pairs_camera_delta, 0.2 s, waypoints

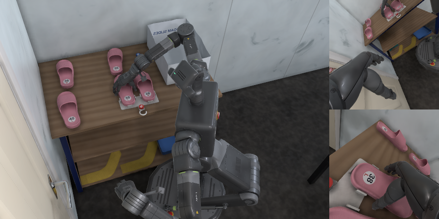R -230 -105 1943, -5 63 78, -95 21 -24, 96, tips 15 -12 123, 21 106 124, 4 106 125, -13 107 122, -28 103 103. L -136 362 1338, -4 65 76, 39 71 -58, 96, tips 15 11 123, 21 -105 125, 4 -104 125, -13 -105 121, -28 -103 103. Base. Camera 1487, 5 -63 -78

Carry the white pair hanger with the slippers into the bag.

R: position x=-3 y=+2 z=+16 rotation rx=+0.1 ry=+0.0 rz=+0.1 thumb thumb_x=+0 thumb_y=+0 thumb_z=+0 index index_x=+0 index_y=-1 index_z=+0 middle middle_x=+0 middle_y=+0 middle_z=+0 ring ring_x=+0 ring_y=+0 ring_z=+0 little little_x=+0 little_y=+2 little_z=-2 | L: thumb thumb_x=+0 thumb_y=+0 thumb_z=+0 index index_x=+0 index_y=+0 index_z=+0 middle middle_x=+0 middle_y=+0 middle_z=+0 ring ring_x=+0 ring_y=+0 ring_z=+0 little little_x=+0 little_y=+0 little_z=+0 | base forward=+0 left=+0 turn_left=+0.0
